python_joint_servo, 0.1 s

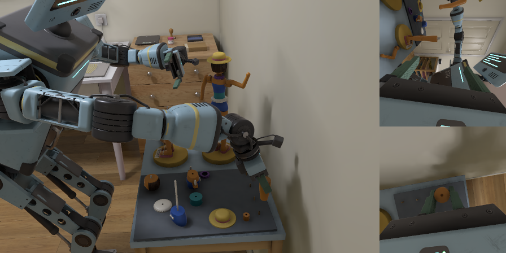R joints 123 29 -113 53 97 -50 20, 750 -292 112, 41 5 -91, 11 -99 0, 31. L joints 53 61 -22 97 149 -81 -6, 442 271 243, -12 -99 -6, -22 -4 97, 110. Torso joints 353. Base. Camera 595 -1066 741, -6 87 -49, 100 4 -5
right.servo_j([2.142, 0.498, -1.977, 0.929, 1.688, -0.871, 0.350])
right.gripper.move(0.031)
left.servo_j([0.931, 1.068, -0.385, 1.688, 2.607, -1.407, -0.105])
left.gripper.move(0.110)
torso.move(0.353)
base.move(0.000, 0.000, 0.000)

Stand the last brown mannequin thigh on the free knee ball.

right.servo_j([2.227, 0.580, -1.984, 1.186, 1.635, -0.911, 0.405])
right.gripper.move(0.029)
